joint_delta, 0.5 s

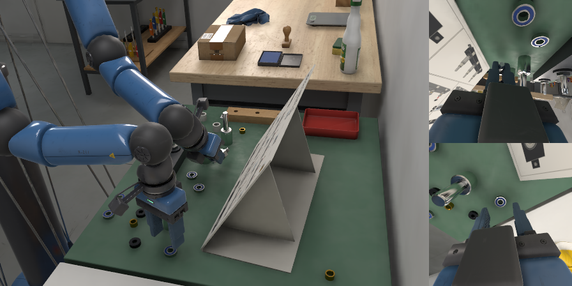R joints 4 4 95 0 -99 -69, 462 -238 56, 0 0 -100, 91 -42 -1, 50. L joints -39 22 63 -36 -98 -70, 499 43 61, 20 59 -78, -95 31 -1, 11. Torso joints 761. Base. Camera 744 -810 669, -23 81 -54, 97 24 -7

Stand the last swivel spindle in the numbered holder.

R500500499500501500500 L553431714677435455490 B500500500
